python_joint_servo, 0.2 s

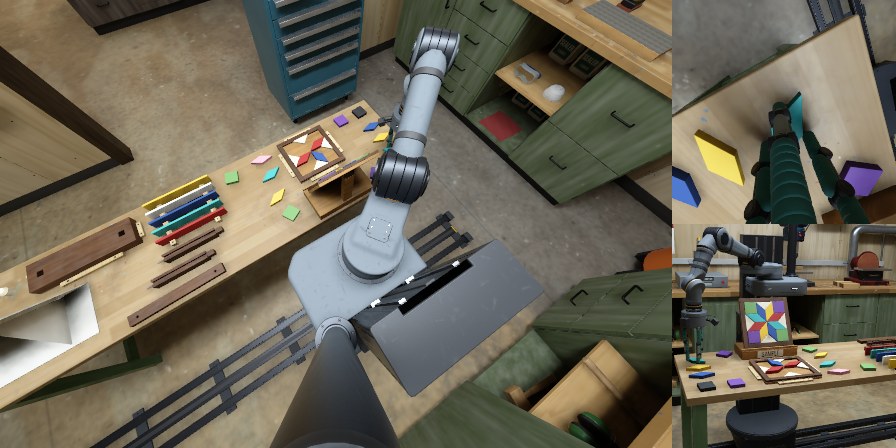R joints 55 -6 64 87 -9 35 17, 430 -440 23, 0 0 -100, -96 -27 0, 45. Torso joints 810. Base. Camera -12 139 838, 31 -19 -93, -52 -85 0
arm.servo_j([0.952, -0.110, 1.112, 1.511, -0.157, 0.605, 0.301])
arm.gripper.move(0.045)
torso.move(0.810)
base.move(0.000, 0.000, 0.000)

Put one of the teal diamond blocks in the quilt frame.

arm.servo_j([0.949, -0.111, 1.064, 1.537, -0.164, 0.630, 0.298])
arm.gripper.move(0.039)
